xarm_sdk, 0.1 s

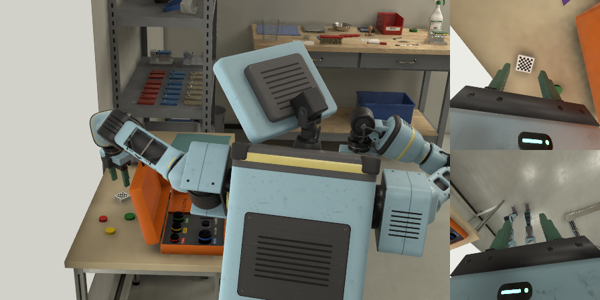R 354 -142 229, 0 0 -100, 1 -100 0, 58. L 478 664 79, 15 -9 -98, -51 -86 0, 59. Base. Camera -1269 -52 1052, 89 17 -41, 20 -98 3
right.set_servo_cartesian([354.3, -141.9, 228.9, 179.8, 0.1, 0.5])
right.set_gripper_position(449)
left.set_servo_cartesian([478.3, 663.6, 79.1, -179.9, -10.1, -30.6])
left.set_gripper_position(457)
base.move(0.0, 0.0, 0.0)

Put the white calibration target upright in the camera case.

right.set_servo_cartesian([354.5, -141.8, 228.2, 179.8, 0.1, 0.5])
left.set_servo_cartesian([478.2, 662.5, 62.1, -179.9, -10.1, -30.6])
left.set_gripper_position(449)
base.move(0.1, 0.0, 0.0)
